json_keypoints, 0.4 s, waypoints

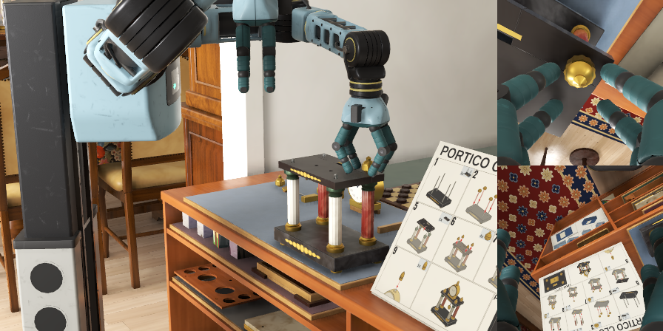R 268 -232 424, 0 0 -100, 0 100 0, 112, tips 19 -66 131, 19 66 131, -19 66 131, -19 -66 131. L 466 55 209, 0 0 -100, 85 -53 0, 32, tips 18 24 131, 19 -24 131, -19 -24 131, -19 24 131. Base. Camera 276 -1463 603, -2 97 -25, 100 1 -2
{"right": {"points": [268.6, -232.2, 543.8, 268.4, -298.0, 423.8, 268.4, -166.3, 423.8], "thumb": [18.6, -65.9, 131.1], "index": [18.6, 65.7, 131.2], "middle": [-18.6, 65.7, 131.2], "ring": [-18.6, -65.7, 131.2]}, "left": {"points": [467.0, 55.5, 328.8, 488.8, 41.7, 208.7, 444.2, 69.2, 208.8], "thumb": [18.4, 24.5, 131.2], "index": [18.6, -24.2, 131.3], "middle": [-18.6, -23.7, 131.1], "ring": [-18.6, 23.9, 131.1]}, "base": [0.0, 0.0, 0.000]}

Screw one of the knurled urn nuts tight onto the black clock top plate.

{"right": {"points": [268.7, -232.0, 543.8, 268.5, -297.8, 423.8, 268.5, -166.1, 423.8]}, "left": {"points": [483.4, 55.4, 328.4, 507.4, 65.8, 208.4, 459.8, 44.0, 208.4], "thumb": [18.4, 24.3, 131.2], "index": [18.6, -24.5, 131.3], "middle": [-18.6, -23.4, 131.2], "ring": [-18.6, 24.0, 131.1]}, "base": [-0.1, -0.1, 0.000]}
